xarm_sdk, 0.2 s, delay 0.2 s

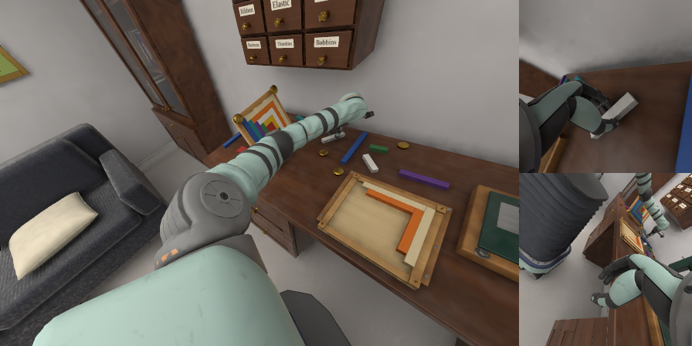R 399 -367 78, -1 0 -100, 0 100 0, 26, tips 13 20 104, 20 59 105, 6 59 105. L 648 526 18, 0 0 -100, -22 -98 0, 17, tips 13 -23 104, 20 -52 106, 6 -53 105. Base. Head 63 41. Camera 165 75 521, 17 67 -72, 86 -45 -21
right.set_servo_cartesian([399.1, -367.2, 77.5, 180.0, -0.3, 179.7])
right.set_gripper_position(270)
right.move_thumb(12.7, 20.5, 104.2)
right.move_index(20.4, 58.9, 105.2)
right.move_middle(5.7, 58.5, 105.1)
left.set_servo_cartesian([647.7, 525.6, 17.8, 179.9, 0.0, -12.7])
left.set_gripper_position(182)
left.move_thumb(12.7, -22.9, 104.1)
left.move_index(19.8, -52.5, 105.8)
left.move_middle(5.6, -53.0, 105.3)
base.move(0.0, 0.0, 0.0)
head.move(63.0, 41.4)

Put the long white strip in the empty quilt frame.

right.set_servo_cartesian([399.3, -367.3, 77.7, 180.1, -0.3, 179.7])
right.move_thumb(12.4, 20.7, 104.3)
right.move_index(20.3, 57.8, 105.2)
right.move_middle(5.6, 57.7, 105.1)
left.set_servo_cartesian([647.9, 524.9, 23.5, 180.0, 0.1, -14.2])
left.set_gripper_position(1)
left.move_thumb(14.7, -38.9, 99.2)
left.move_index(18.8, -44.4, 102.8)
left.move_middle(5.0, -44.4, 102.0)
